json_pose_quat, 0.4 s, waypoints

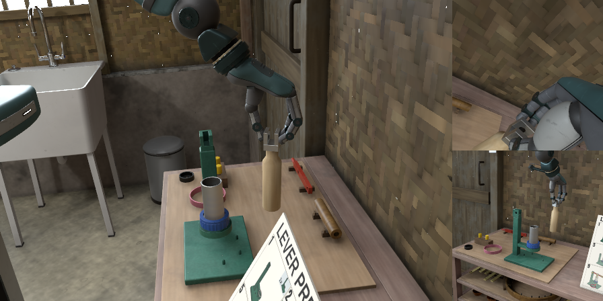R 721 -43 295, 1 0 -100, 100 -9 1, 20, tips 16 28 124, 24 63 125, 6 62 126. Base. Camera 761 -727 584, -16 89 -42, 99 15 -7
{"arm": {"position": [0.721, -0.043, 0.295], "rotation": [0.005, 0.738, 0.675, 0.004], "gripper": 0.020, "thumb": [0.016, 0.028, 0.124], "index": [0.024, 0.063, 0.125], "middle": [0.006, 0.062, 0.126]}, "base": [0.000, 0.000, 0.000]}

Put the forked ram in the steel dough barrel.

{"arm": {"position": [0.617, -0.026, 0.363], "rotation": [0.003, 0.732, 0.681, 0.000], "gripper": 0.005, "thumb": [0.016, 0.041, 0.120], "index": [0.023, 0.056, 0.123], "middle": [0.006, 0.055, 0.122]}}
